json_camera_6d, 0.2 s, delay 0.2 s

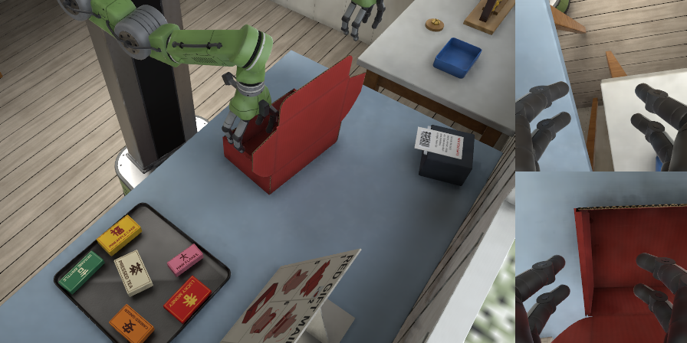R -17 -90 1130, -1 60 80, 73 -54 42, 73, tips 18 -44 146, 18 44 146, -18 44 146, -18 -44 147. L 304 -424 1385, -1 60 80, 73 -54 42, 68, tips 19 42 147, 18 -41 147, -18 -42 147, -18 42 147. Base. Camera 976, 1 -60 -80
{"right": {"position": [-0.017, -0.090, 1.130], "rotation": [-0.683, -0.588, 0.434, 0.730, -0.539, 0.419], "gripper": 0.073, "thumb": [0.018, -0.044, 0.146], "index": [0.018, 0.044, 0.146], "middle": [-0.018, 0.044, 0.146], "ring": [-0.018, -0.044, 0.147]}, "left": {"position": [0.304, -0.424, 1.385], "rotation": [-0.678, -0.589, 0.439, 0.735, -0.536, 0.416], "gripper": 0.068, "thumb": [0.019, 0.042, 0.147], "index": [0.018, -0.041, 0.147], "middle": [-0.018, -0.042, 0.147], "ring": [-0.018, 0.042, 0.147]}, "base": [0.000, 0.000, 0.000]}

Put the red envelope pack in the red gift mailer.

{"right": {"position": [-0.020, -0.083, 1.128], "rotation": [-0.682, -0.590, 0.432, 0.731, -0.544, 0.412], "gripper": 0.073, "thumb": [0.018, -0.045, 0.146], "index": [0.018, 0.045, 0.146], "middle": [-0.018, 0.045, 0.146], "ring": [-0.018, -0.045, 0.147]}, "left": {"position": [0.300, -0.419, 1.379], "rotation": [-0.678, -0.592, 0.436, 0.735, -0.541, 0.410], "gripper": 0.068, "thumb": [0.019, 0.043, 0.147], "index": [0.018, -0.042, 0.147], "middle": [-0.018, -0.042, 0.147], "ring": [-0.018, 0.043, 0.147]}, "base": [0.030, -0.083, -0.089]}
